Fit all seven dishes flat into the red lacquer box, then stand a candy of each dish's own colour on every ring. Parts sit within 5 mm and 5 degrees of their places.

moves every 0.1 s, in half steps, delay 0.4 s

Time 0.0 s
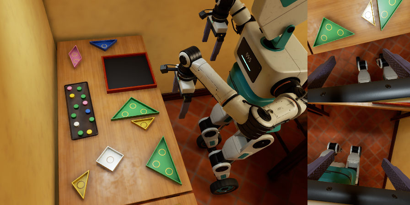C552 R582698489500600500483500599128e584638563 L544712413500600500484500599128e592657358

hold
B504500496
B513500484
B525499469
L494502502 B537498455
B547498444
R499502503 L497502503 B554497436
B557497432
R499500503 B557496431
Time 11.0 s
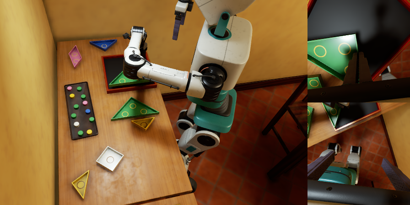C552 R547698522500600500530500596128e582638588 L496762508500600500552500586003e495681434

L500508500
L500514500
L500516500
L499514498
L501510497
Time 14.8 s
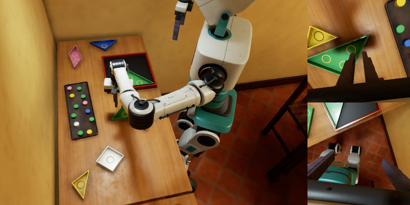C552 R547698522500600500530500596128e582638588 L476756436500600500402500481020e508675366

L476502409500418500500
L476504409497418499500e534502472
L476504411497418499500e531502475
L475504411498416501500e532504477
L476508411498416501500e525506482
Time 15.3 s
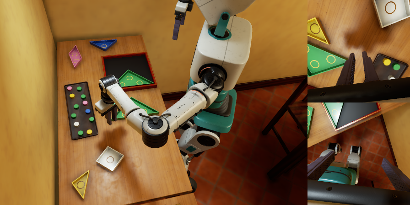C552 R547698522500600500530500596128e582638588 L470755411500600501445501416020e520678353

L475508411498418501500e522506485
L476508409498418501500e517504489
L475508411498418501500e512502493
L475510411500418500500
L476510409498418501500
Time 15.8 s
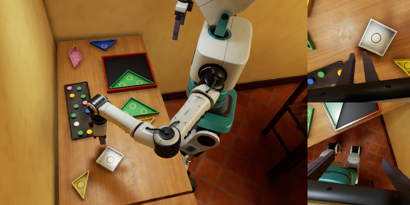C552 R547698522500600500530500596128e582638588 L463757385500600500522500403020e527679348

L476510409498418501500
L476510415498422501500
L477512423498428501500
L484516442498446501500
L491518465498468501500
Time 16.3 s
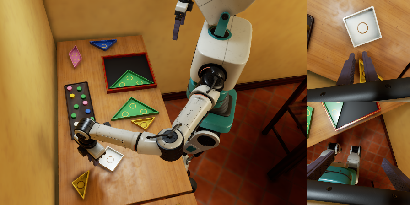C552 R547698522500600500530500596128e582638588 L457759363500600500581500441020e529679347

L495516482498484501500
hold
hold
hold
hold
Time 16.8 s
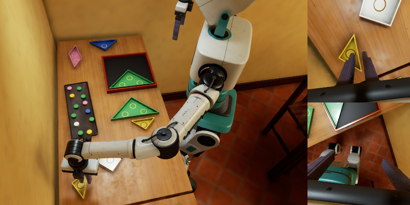C552 R547698522500600500530500596128e582638588 L452764344501600500600499497020e525681349

hold
R500500504500504500500
R497500510501508502500
R498498516503514501500
R496498523503520503500e523494504
R494498530501524504500e533494507
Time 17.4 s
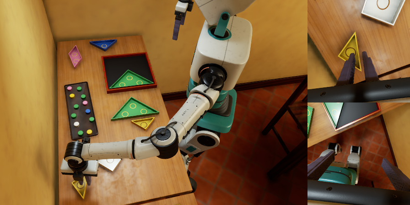C552 R547698522500600500531500595128e582638588 L451764344500600500600500498020e525681349

R496498534501530504500e535496508
R496496540502536506500e540498508
R498496546502540506500e546500508
R500496549502546506500e549502511
R501496553501550508500e554506512
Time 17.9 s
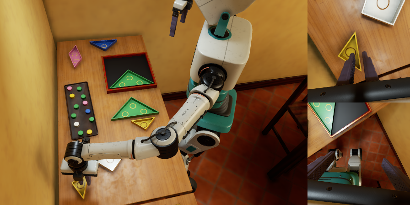C552 R546697529497600502550500587128e589637590 L452764344500600500600500498020e525681349

R504498554498552507500e558510512
R508500555497554508500e558518512
R510502554494558507500e561524515
R511506551490560506500e561530513
R512510549488560507500e556536513
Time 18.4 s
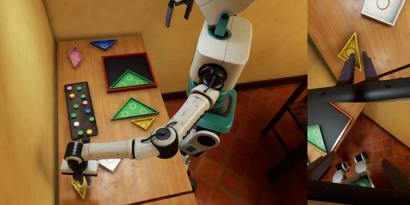C552 R546697543493600504583504556128e603639593 L451764344500600500600500498020e525681349

R515514544485560506500e553544514
R515518535482560505500e548550514
R513522527482558503500e539556513
R509526518479556502500e530560512
R504530509476554499500e520564514
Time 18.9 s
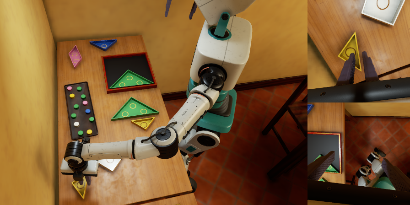C552 R549699557487599498599513501128e620649597 L451764344500600500600500498020e525681349

R499532498473550497500e511566513
R496534489474546495500e502566512
R491532478474540493500e488566513
R489532470475536490500e478562510
R485530461479532489500
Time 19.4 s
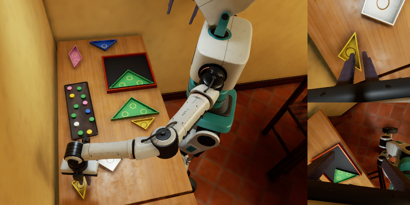C552 R551706561482597484585507448128e627668601 L452764344500600500600500498020e525681349

R484528453480528486500e442576510
R483522449482524486500e421606517
R473524440485522484500e408574512
R480522437491520482500e420536505
R487516439494516485500e426520498
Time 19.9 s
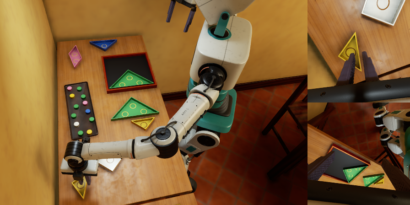C552 R549715552483593468562485423128e623680603 L452764344500600500600500498020e525681350

R490514446499514485500e430508497
R490514452503512486500e430496495
R494512457506512487500e435490493
R498512460508512488500e439484491
R500512468513510489500e441474491
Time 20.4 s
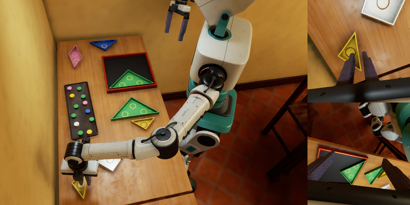C552 R543720536490593463545471415128e600692605 L452764344500600500600500498020e525681349

R501512474515510490500e442472488
R499512481516510492500e447470486
R501512485515510494500e456470485
R501510491516512496500e463468486
R502510495516510498500e466466485 Le500500500
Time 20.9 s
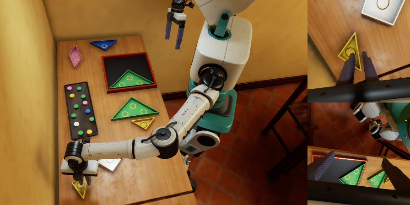C552 R543724526498597474532476408128e582686602 L451764344500600500600500498020e525681349

R501510497516508498500e468468484
R500506500515508499500e473472485
R500504504513508499500
R500504504511506500500e486480492
R501504504509504501500 Le500494500
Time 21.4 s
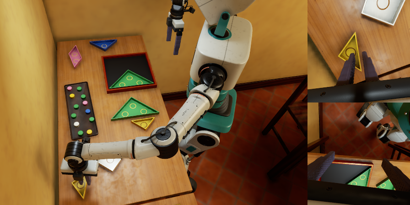C552 R543727524501600490522490403128e571678598 L452764344500600500600500498020e525681349

R501502502505504502500
R500502500503502501500
hold
hold
hold
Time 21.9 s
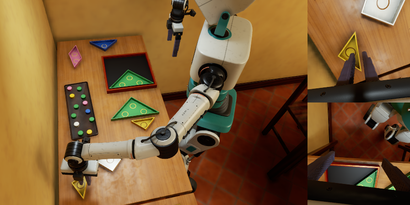C552 R543728525500600499517499401128e568673595 L451764344500600500600500498020e525681349

R494506490500504500460
R484512476500508500460
R472522455500514500460e450498465
R462532435500520500500
R455538423500522500500
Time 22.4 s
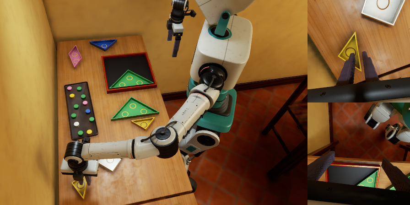C552 R542728524500600500515500401128e566673594 L452764344500600500600500498020e525680350

R453540417498524501460
R451542416499526503460
R451542416499526503460
R451542416499524503460
R451542416499524503460
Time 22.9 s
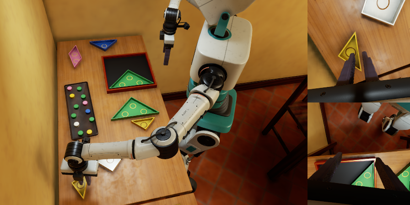C552 R532737506501600501496501400088e548674579 L451764344500600500600500498020e525681349

R451542416498526501461
R451542416498526501500
R451542416499524503500
R453542415497524503500
R453542422497524503500
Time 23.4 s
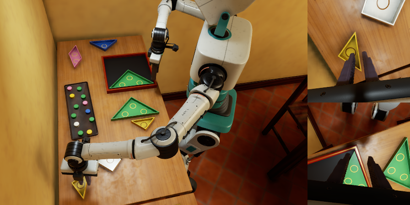C552 R518749483501600501472501404041e533680556 L451764344500600500600500498020e525681349

R459540432499522503500
R471536453499514503500
R486528475498506501500
R495516491
hold
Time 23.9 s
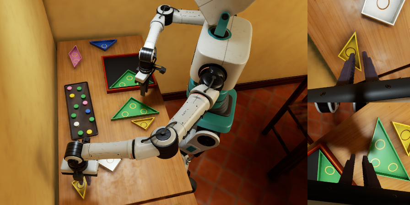C552 R506761462500600501451501413020e528687533 L451764344500600500600500498020e525681349

hold
hold
R498506501
R498516501
R498524501
R500528500
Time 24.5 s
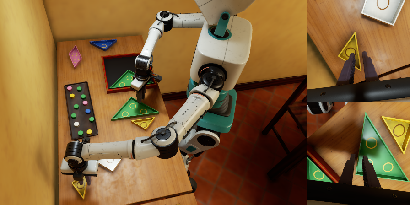C552 R504765459500600500449500414020e528689529 L452764344500600500600500498020e525681349

R500526500
R500520500501500502500
R500510500
hold
hold
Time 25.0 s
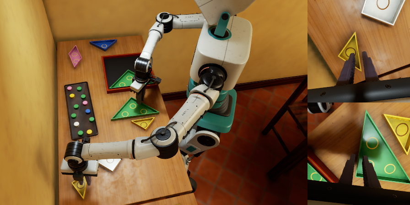C552 R504770459500600500449500414020e529692529 L451764344500600500600500498020e525681349

R500500500500500500480
hold
hold
hold
hold
hold
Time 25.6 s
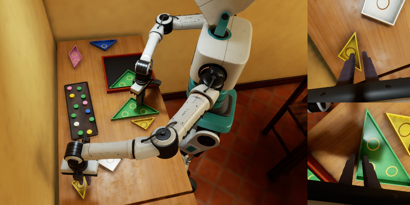C552 R504772459499600500449500414020e529693529 L451764344500600500600500498020e525681349

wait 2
R500486500
R501468502
R497444514498492501500
R493430533498480501500
R489440560497462499500
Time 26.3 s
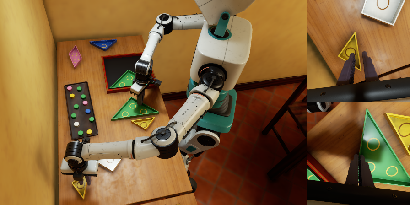C552 R504771459500600501449500414003e529692528 L451764344500600500600500498020e525681349

R485462585500446500500 L500500500
R484478598500440500500
R483484601500436500500
R481490602500436500500
R481494602500436500500
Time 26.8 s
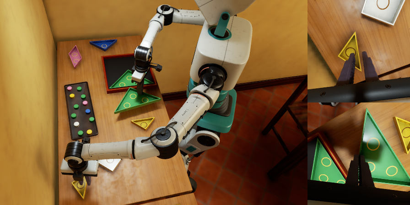C552 R501757471499600499475499403003e529684542 L451764344500600500600500498020e525681349

R481498602500434500500
R483504601500434500500
R483510601500436500500
R483514601500438500500
R484518592500442500500
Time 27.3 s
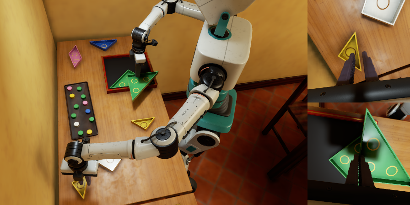C552 R497755500500600499536499407003e537683564 L451764344500600500600500498020e525681349

R487518578500450500500
R490518553500466500500
R494516528500480500500
R498508511
hold
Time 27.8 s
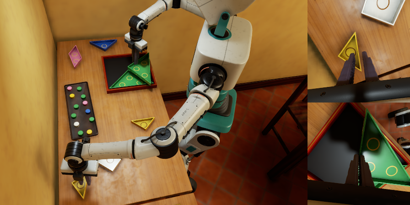C552 R492759526500600499581499441003e546684578 L451764344500600500600500498020e525681349

hold
hold
hold
hold
R501498497
hold
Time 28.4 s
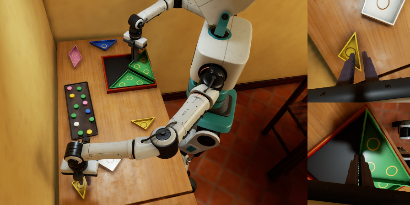C552 R492761530500600499586500448003e548685579 L451764344500600500600500498020e525681349

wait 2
R500504500499500498500
R500510500
R502512499
R502512499
R499508498
R499506496
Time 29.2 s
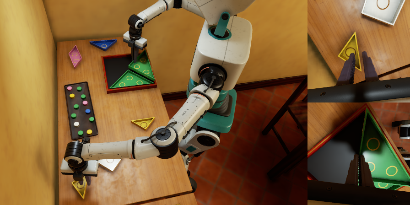C552 R492762529500600499586499448003e547686579 L451764344500600500600500498020e525681349

R499510496
R500514500
R502516499
R502514499
R503510497
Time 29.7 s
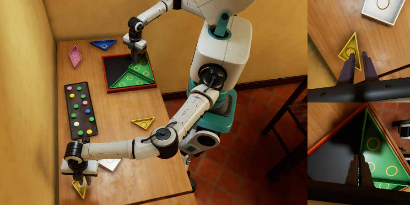C552 R491765529500600499585499448003e547687578 L451764344500600500600500498020e525681349

R503504497
R503502497
hold
hold
R503500497499498498511
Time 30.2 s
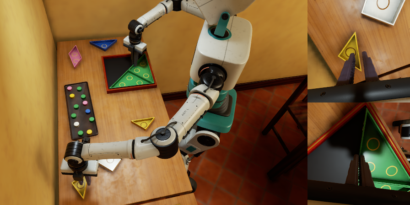C552 R492769528500600499585499448003e547689578 L451764344500600500600500498020e525681349

R503498497 L500502500
R504488499 L499508503
R504472499 L499516503
R515456501 L501524502
R532448505 L501530502
R557448508502500499500e531466535 L499528503
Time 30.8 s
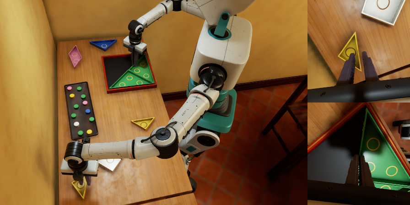C552 R492769528500600499586499449003e547689578 L451765344500600500600500498020e525681349

R577452511 L500520500501500502480e496500501
R585456510 L500510500
R579458510
R559472509
R536482505
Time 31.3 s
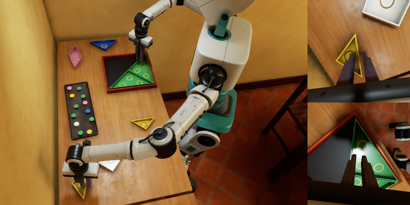C552 R504755530500600500586500449014e554681586 L451772345500600500600500498020e523683351

R518492502
R504498500500500500500
R500500500
hold
hold
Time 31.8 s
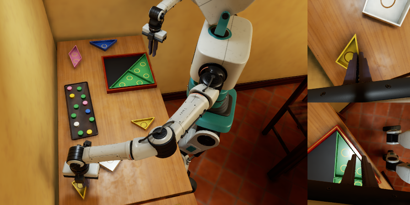C552 R518748531500600500586500449014e562677592 L451772345500600500600500498003e523682351

L500484500
L501466504499502498500
L503444518500508500500
L503432535500518500500
L507446564499532498500
L509468591499544498500
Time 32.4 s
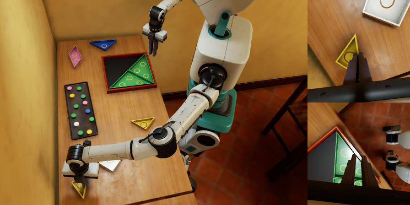C552 R518748531500600500586500449014e562677592 L451769345500600500600500497003e524682350

L510484603500550500500
L510488605502550499500
L510492605502552499500
L511492607502552499500e476488520
L511492607501552497500
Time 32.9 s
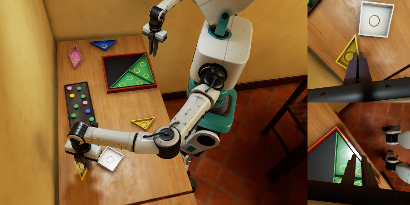C552 R518748531500600500586500449014e562678592 L453757364499600499594500465003e526679349

L509490606502552499500
L510494605502550499500
L510494605502550499500
L509494608502552499500
L509496608500552500500e458486548
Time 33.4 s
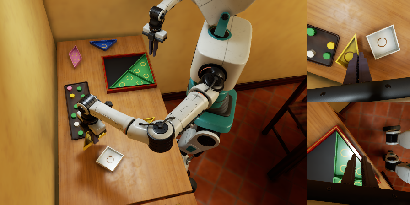C552 R518748531500600500586500449014e562678592 L456755391500600499569499427003e521677353

L510496605500552500500e457486555
L510496605502552499500e458492559
L510498605502550499500e459496565
L509500606501550502500e462498568
L509500606501552502500e464500574
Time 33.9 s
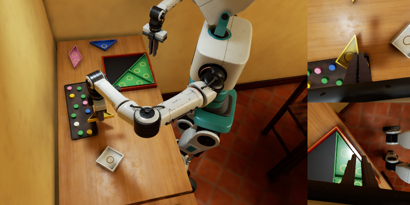C552 R518748531500600500586500449014e562678592 L459753423500600499521499402003e507674367

L510502605502552499500e468498579
L510504605502550499500
L509506606501550502500
L509508606501552502500
L510510605502552499500
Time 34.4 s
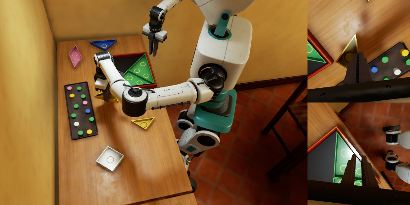C552 R518748531500600500586500449014e562678592 L462753453500600499471499404003e496673388

L510510605502550499500
L510510605503550501500
L508510604501552502500
L510510603501552502500
L508510598503548501500
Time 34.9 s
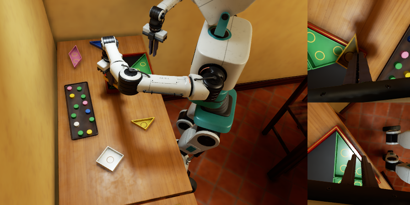C552 R518748531500600500586500449014e562678592 L465756482501600499429500429003e492676414

L507512585503542501500
L504516561501528502500
L502516533501516502500
L498510511
hold
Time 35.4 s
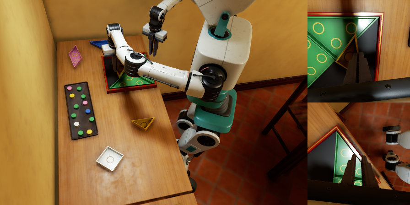C552 R518748531500600500586500449014e562678592 L468759509501600500405501469003e497681441

hold
hold
L500506500
L502512499501500502500
L502522499
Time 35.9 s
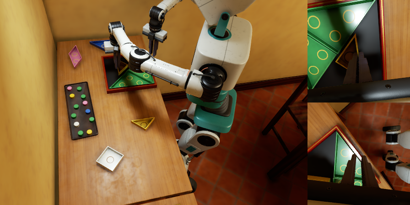C552 R518748531500600500586500449014e562678592 L468761514500600500403500476003e500683447

L499526498
L501524497
L502518495
L503512492
L503506490
L502504495
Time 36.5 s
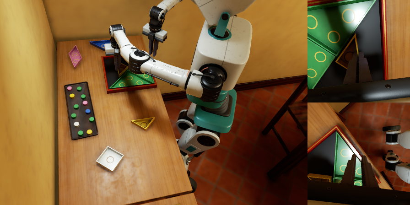C552 R518748531500600500586500449014e562678592 L468766513499600500403499476003e500686446

L501502497498500501511
hold
L502500499
hold
hold
